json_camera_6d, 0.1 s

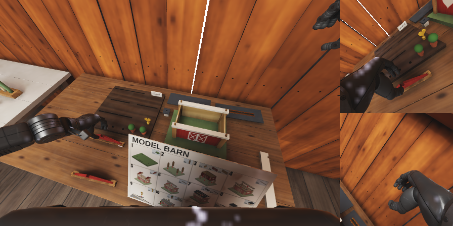R 371 -188 310, -9 13 99, -15 -98 11, 40, tips 15 20 124, 21 74 125, 4 74 125, -12 75 122, -27 77 109. L -320 87 598, 1 61 79, -26 77 -59, 35, tips 15 -22 125, 24 -72 125, 6 -72 125, -10 -40 66, -22 -39 60. Base. Head 0 52. Camera 1425, 0 -60 -80
{"right": {"position": [0.371, -0.188, 0.310], "rotation": [-0.985, 0.136, -0.106, -0.148, -0.983, 0.113], "gripper": 0.040, "thumb": [0.015, 0.020, 0.124], "index": [0.021, 0.074, 0.125], "middle": [0.004, 0.074, 0.125], "ring": [-0.012, 0.075, 0.122], "little": [-0.027, 0.077, 0.109]}, "left": {"position": [-0.320, 0.087, 0.598], "rotation": [0.964, 0.206, -0.165, -0.264, 0.767, -0.585], "gripper": 0.035, "thumb": [0.015, -0.022, 0.125], "index": [0.024, -0.072, 0.125], "middle": [0.006, -0.072, 0.125], "ring": [-0.010, -0.040, 0.066], "little": [-0.022, -0.039, 0.060]}, "base": [0.000, 0.000, 0.000], "head": [0.003, 0.911]}

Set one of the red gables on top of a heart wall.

{"right": {"position": [0.371, -0.188, 0.310], "rotation": [-0.985, 0.136, -0.106, -0.148, -0.982, 0.114], "gripper": 0.040, "thumb": [0.015, 0.020, 0.124], "index": [0.021, 0.073, 0.125], "middle": [0.004, 0.075, 0.125], "ring": [-0.012, 0.075, 0.122], "little": [-0.027, 0.077, 0.109]}, "left": {"position": [-0.329, 0.096, 0.607], "rotation": [0.965, 0.206, -0.164, -0.263, 0.766, -0.587], "gripper": 0.035, "thumb": [0.015, -0.021, 0.125], "index": [0.024, -0.072, 0.126], "middle": [0.006, -0.072, 0.126], "ring": [-0.010, -0.040, 0.067], "little": [-0.022, -0.039, 0.060]}, "base": [0.000, 0.000, 0.000], "head": [0.003, 0.911]}
